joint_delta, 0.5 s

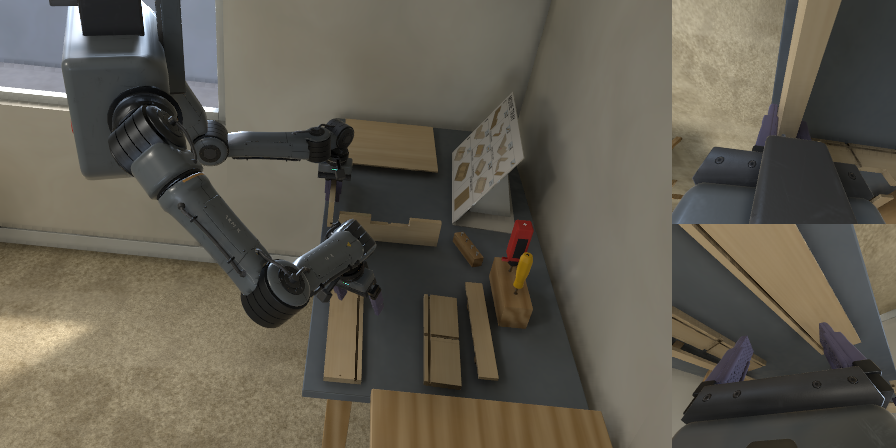R joints 42 44 -68 96 -53 -39 75, 494 -197 75, 33 12 -94, -64 75 -13, 94. L joints 22 0 -7 73 35 -96 44, 545 244 71, 0 -1 -100, 95 -32 0, 19. Torso joints 540. Base. Camera 44 -1272 1192, 26 75 -61, 96 -26 8

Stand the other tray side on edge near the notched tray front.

R603407417370287600358500 L501499501497499501499481 T501 B500500500
